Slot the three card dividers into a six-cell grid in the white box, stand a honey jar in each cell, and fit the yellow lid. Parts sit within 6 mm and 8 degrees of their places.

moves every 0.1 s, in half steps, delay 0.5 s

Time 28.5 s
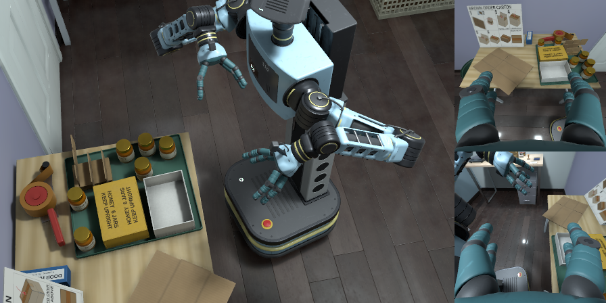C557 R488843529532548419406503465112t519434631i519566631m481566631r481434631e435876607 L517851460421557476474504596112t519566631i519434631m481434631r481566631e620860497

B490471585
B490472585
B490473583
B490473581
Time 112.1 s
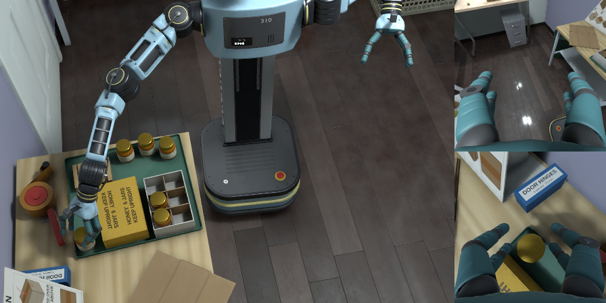C557 R374919449470580449414500551063t519461631i519539631m481540631r481460631e407862552 L608841553490557419401504515112t519566631i519434631m481434631r481566631e616851663

hold
R500502502t500512500i500488500m500488500r500512500
Rt500501500i500498500m500498500r500502500
Rt500502500i500495499m500493499r500506499
R500498502t500505498i500490497m500487497r500513497
Rt500508498i500486496m500483496r500516496
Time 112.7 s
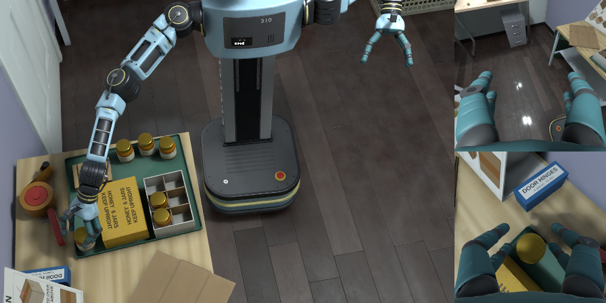C557 R374920449470580449414500551059t519463631i519538631m481538631r481462631e408863551 L608841553490557418401504515112t519566631i519434631m481434631r481566631e616851663

R500492502
R500474502i500494498
R500450502i500498500
R502416502
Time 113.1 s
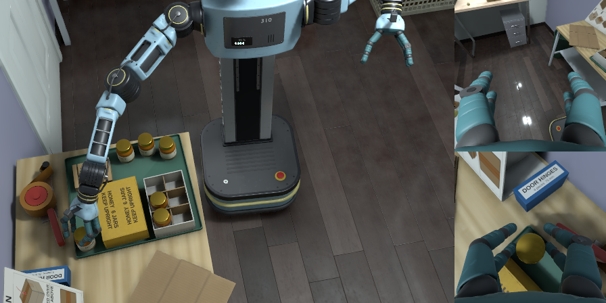C557 R374920450470580449414500551040t519472631i519528631m481532631r481469631e408863551 L608841553490557418401504515112t519566631i519434631m481434631r481566631e616851663

R504390504
R521380508
R543386513
R578422522
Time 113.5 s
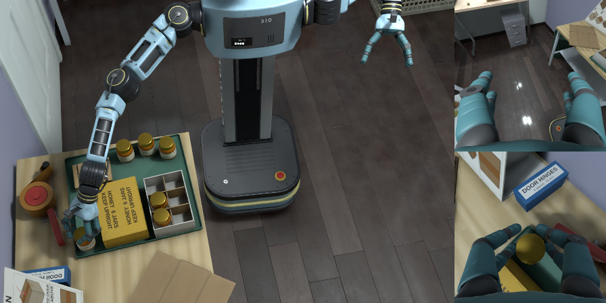C557 R374919449470580449414500551020t519479629i519515628m481530631r481470631e407862552 L608841553490557419401504515112t519566631i519434631m481434631r481566631e616851663

R606458528
R627486535
R635498536
R639502536
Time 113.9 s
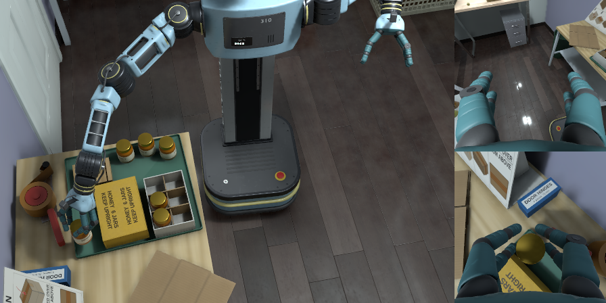C557 R375904450470580449414500551019t519480629i519515628m481530631r481470631e403857554 L608841553490557419401504515112t519566631i519434631m481434631r481566631e616851663

R639504536
R639506536
R639504536
R639504536
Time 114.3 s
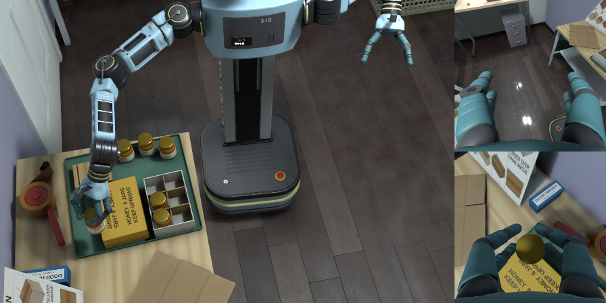C557 R389894453469580448414500551019t519480629i519515628m481530631r481470631e399855558 L608841553490557419401504515112t519566631i519434631m481434631r481566631e616851663

R639504536
R637504536
R633504534
R611502530
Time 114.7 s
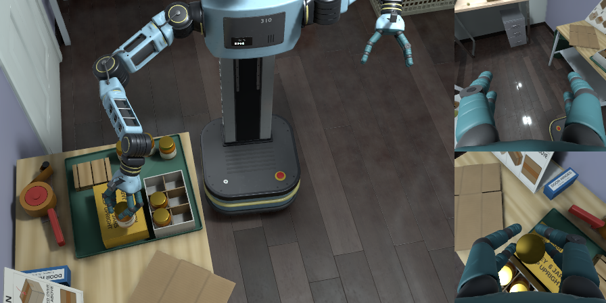C557 R412895459469580448414500551019t519480629i519515628m481530631r481470631e399857558 L608841553490557419401504515112t519566631i519434631m481434631r481566631e616851663

R584500524
R549500514
R523500508
hold
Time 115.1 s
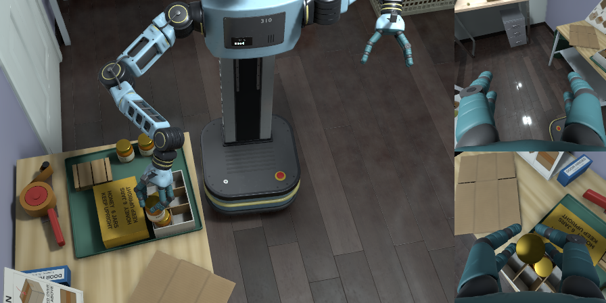C557 R434896464469580448414500551019t519480629i519515628m481530631r481470631e405859553 L608841553490557419401504515112t519566631i519434631m481434631r481566631e616851663

hold
hold
hold
hold
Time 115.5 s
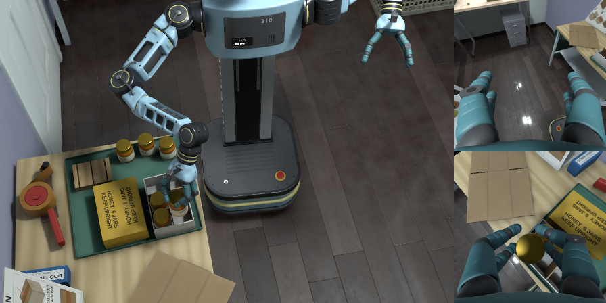C557 R450896468469580449414500551019t519480629i519515628m481530631r481470631e411861548 L608841553490557419401504515112t519566631i519434631m481434631r481566631e616851663

R498516504
R496536504502498500500
R496554504
R496562504
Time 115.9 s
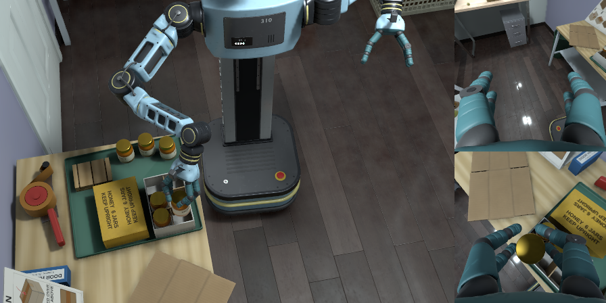C557 R451897468470580449414500551019t519480629i519515628m481530631r481470631e411861548 L608841553490557419401504515112t519566631i519434631m481434631r481566631e616851663

R498564504
R498564504
R500558504
R500552502
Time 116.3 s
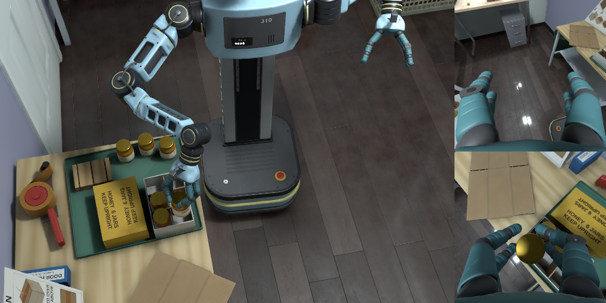C557 R451899468470580449414500551019t519480629i519515628m481530631r481470631e411862548 L608841553490557419401504515112t519566631i519434631m481434631r481566631e616851663

R498542502
R498532502
R498518504
hold
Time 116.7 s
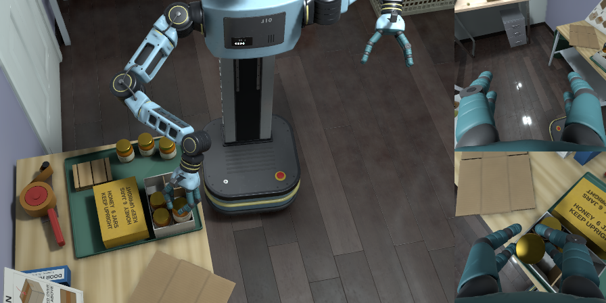C557 R450910468470581449413499550019t519480629i519515628m481530631r481470631e412866549 L608841553490557419401504515112t519566631i519434631m481434631r481566631e616851663

hold
R500498502
hold
hold
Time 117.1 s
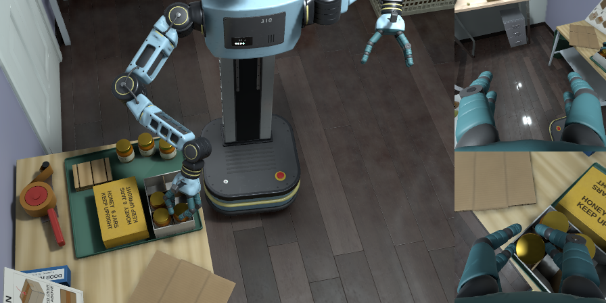C557 R450918468470581449413499550019t519480629i519515628m481530631r481470631e412868550 L608841553490557419401504515112t519566631i519434631m481434631r481566631e616851663

Rt500498500i500502500m500487497r500513497
Rt500491501i500511502m500495499r500504499
Rt500484502i500521503m500506500r500494500
Rt500483502i500522503m500509500r500490500
Rm500510500r500490500
Rm500506500r500493500
Ri500504500r500497500
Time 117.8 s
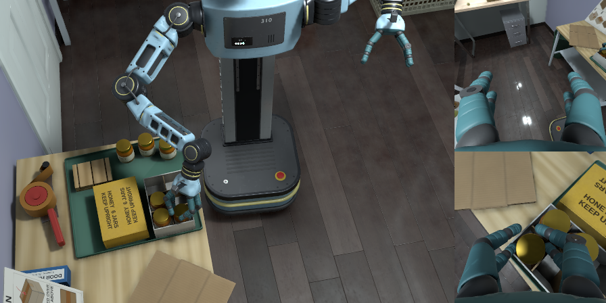C557 R450919469470581449413500550020t519479629i519515628m481531631r481470631e412869550 L608841553490557419401504515112t519566631i519434631m481434631r481566631e616851663

hold
R498488502
R498464502
R487446515500494500500
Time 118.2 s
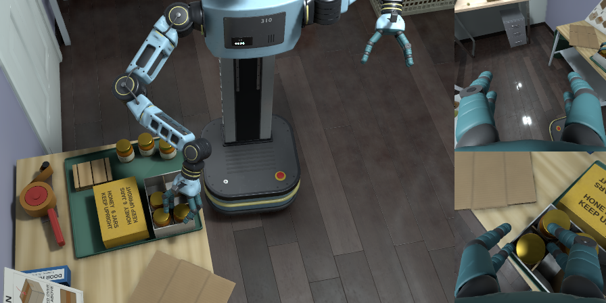C557 R450919469470581449413500550058t519462631i519536631m481538631r481463631e412869550 L608841553490557418401504515112t519566631i519434631m481434631r481566631e616851663

R469436540500482500500
R445448568502470500500
R429470590504458500500
R417490603504452500500
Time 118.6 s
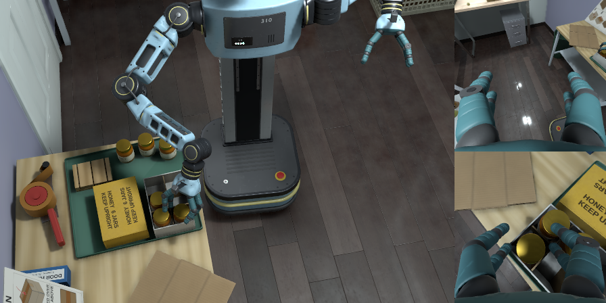C557 R450918469470581449413500550063t519460631i519539631m481540631r481460631e412869550 L608841553490557419401504515112t519566631i519434631m481434631r481566631e616851663

R416500609504450500500
R416504611506450500500
R416504611506450500500
R416504611506448500500
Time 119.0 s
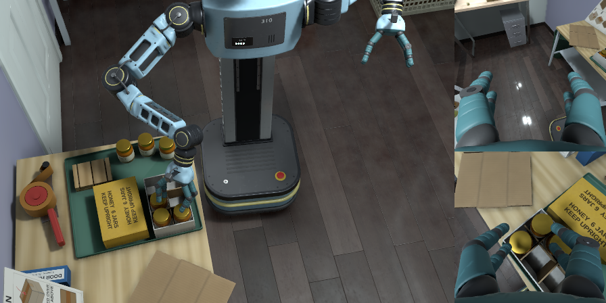C557 R445909475476581446409500540063t519460631i519540631m481540631r481460631e404864555 L608841553490557419401504515112t519566631i519434631m481434631r481566631e616851663

R414504611506448500500
R414504611506448500500e499398641
R414504609506448498500
R414504607504450498500
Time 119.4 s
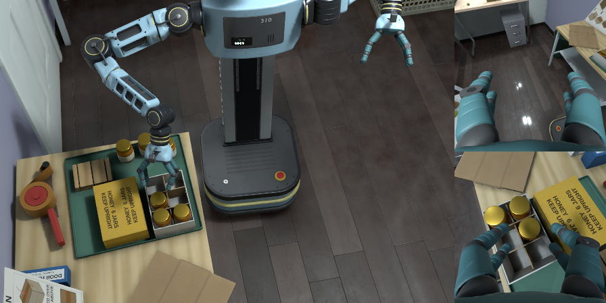C557 R432909492491582443401499513063t519460631i519540631m481540631r481460631e387854576 L608841553490557418401504515112t519566631i519434631m481434631r481566631e616851663

R412502603502452500500
R421500590502456500500
R435500573500464500500
R458500551500474498500
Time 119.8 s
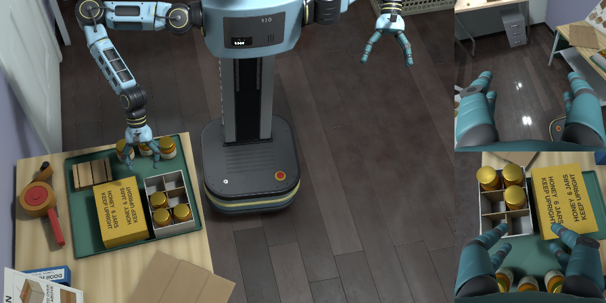C557 R417910512510584447402499480063t519460631i519540631m481540631r481460631e383833605 L608841554490557418401504515112t519566631i519434631m481434631r481566631e616851663

R476500528
hold
R496500504502498500500
R500500502
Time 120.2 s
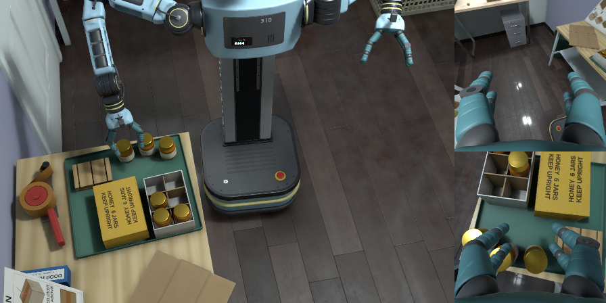C557 R405910526522585452409500458063t519460631i519540631m481540631r481460631e386825617 L608841554490557418401504515112t519566631i519434631m481434631r481566631e616851663

hold
R500502500
R500512502
R498526502
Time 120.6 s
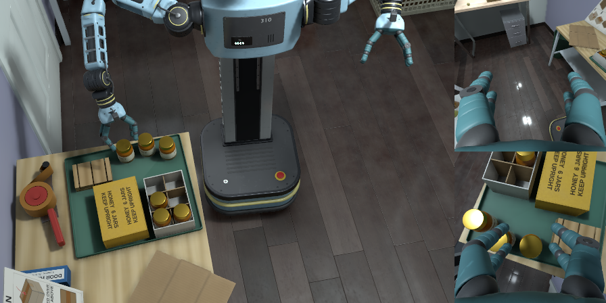C557 R401910531527585454413500450063t519460631i519540631m481540631r481460631e388827623 L608841554490557418401504515112t519566631i519434631m481434631r481566631e616851663

R498536502
R498542502
R500540502
R500534502
hold
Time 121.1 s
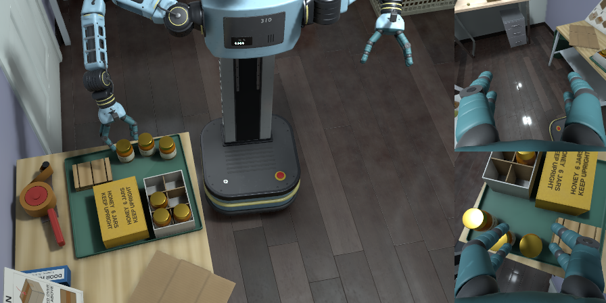C557 R401911532527585454413500450063t519460631i519540631m481540631r481460631e388827623 L608841554490557418401504515112t519566631i519434631m481434631r481566631e616851663

R500510500500502502500
hold
hold
hold
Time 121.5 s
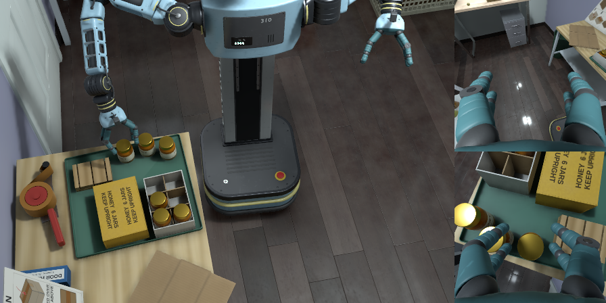C557 R401917532527585454413500450063t519460631i519540631m481540631r481460631e387828621 L608841554490557418401504515112t519566631i519434631m481434631r481566631e616851663

hold
hold
hold
R500500500
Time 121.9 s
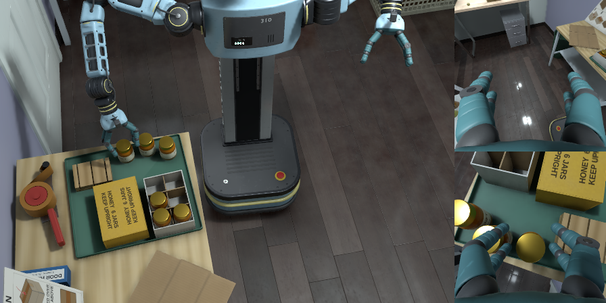C557 R401920532526585454413500451063t519460631i519540631m481540631r481460631e386829619 L608841554490557418401504515112t519566631i519434631m481434631r481566631e616851663

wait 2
R500502500t500512500i500488500m500488500r500512500
hold
R500502500t500512500i500488500m500488500r500512500
R500502500t500502500i500497500m500497500r500503500
Rt500503499i500494499m500493499r500507499
R500500500t500506498i500489497m500487497r500514497
R500498500t500509497i500486496m500483496r500517496
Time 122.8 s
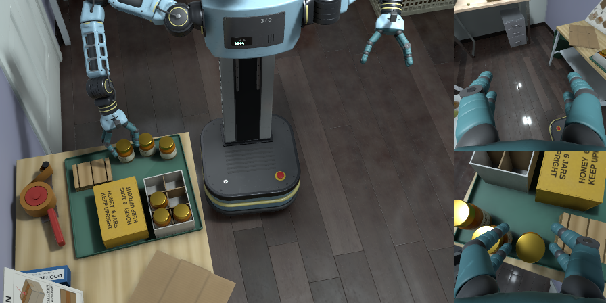C557 R401920532526585454413500451060t519462631i519538631m481539631r481462631e386829619 L608841554490557418401504515112t519566631i519434631m481434631r481566631e616851663

R500494500
R500474500t500503499
R500448500i500498499
R500412500e517484541
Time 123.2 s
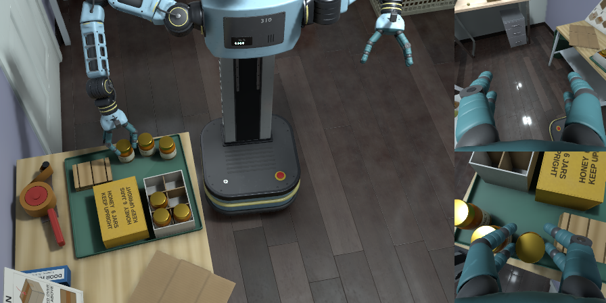C557 R401920532526585454413500451039t519472631i519528631m481531631r481469631e386829619 L608841554490557418401504515112t519566631i519434631m481434631r481566631e616851663

R504386498
R517380483
R533392461
R555430432
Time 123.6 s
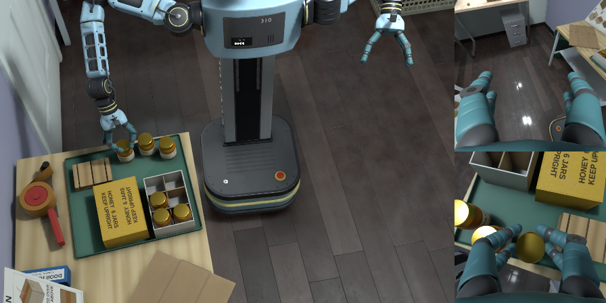C557 R401919532526585454413500451018t519481628i519515628m481530631r481470631e386829619 L607841554490557418401504515112t519566631i519434631m481434631r481566631e616851663

R575466406500498498500
R586494393
R592504387
R592508387
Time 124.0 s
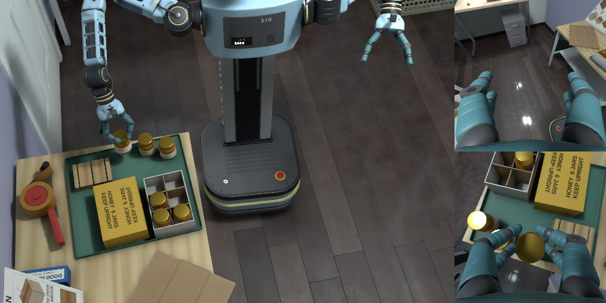C557 R401903531525585454413500451018t519481628i519514627m481530631r481470631e389825626 L608841554490557418401504515112t519566631i519434631m481434631r481566631e616850663

R590506393
R575504410
R559504431
R535500457
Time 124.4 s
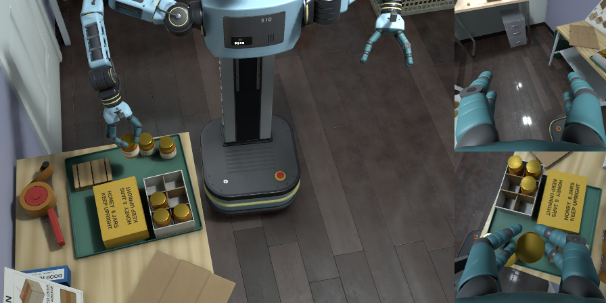C557 R412895518526585455413500450018t519481628i519514627m481530631r481470631e386826615 L608841554490557418401504515112t519566631i519434631m481434631r481566631e616850663

R519500481
hold
R502498502
hold
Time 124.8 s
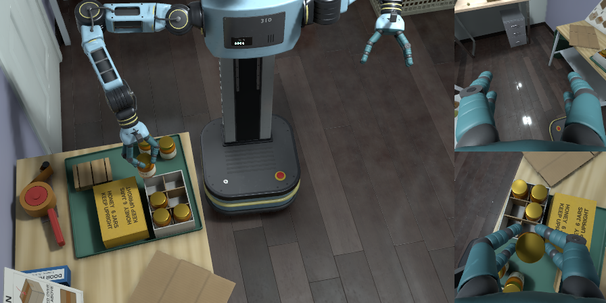C557 R427897499527585455413501450018t519481628i519514627m481530631r481470631e383841592 L608841553490557419401504515112t519566631i519434631m481434631r481566631e616850663

hold
R498518504
R496536506
R497554508
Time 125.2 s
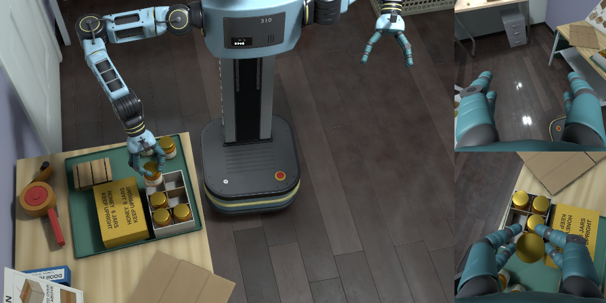C557 R430897494526585454413500450018t519481628i519514627m481530631r481470631e383844588 L608841553490557419401504515112t519566631i519434631m481434631r481566631e616850663

R498562506
R500566504
R500566504
R500560504
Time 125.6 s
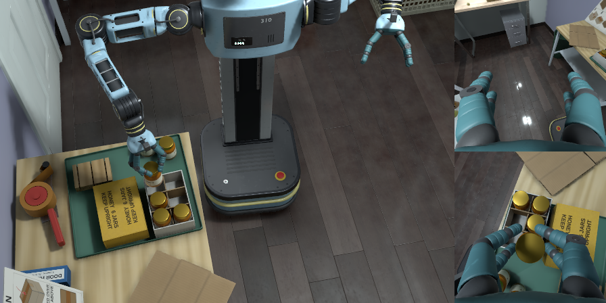C557 R430897494526585454413500450018t519481628i519514627m481530631r481470631e383844589 L608841553490557419401504515112t519566631i519434631m481434631r481566631e616850663

R500552504
R500540502
R500528502
R500516502
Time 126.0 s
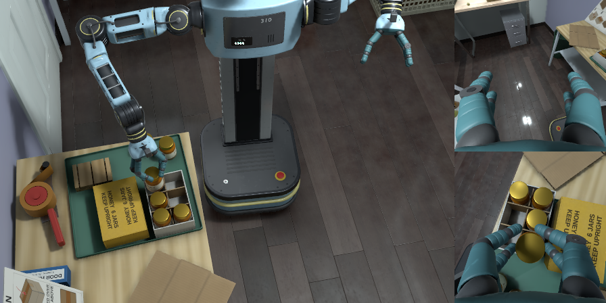C557 R430907495527585454413500450018t519481628i519514627m481530631r481470631e383845588 L608841553490557419401504515112t519566631i519434631m481434631r481566631e616850663

hold
hold
hold
hold
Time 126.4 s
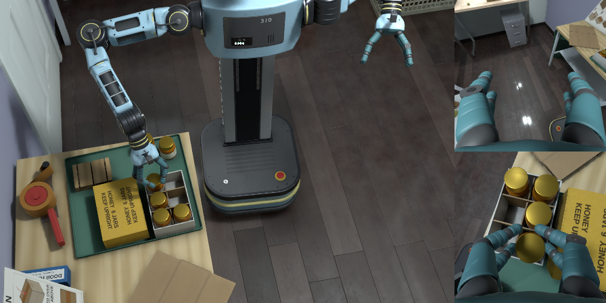C557 R430917495527585454413500450018t519481628i519514627m481530631r481470631e384848586 L608841553490557419401504515112t519566631i519434631m481434631r481566631e616850663

hold
hold
hold
hold
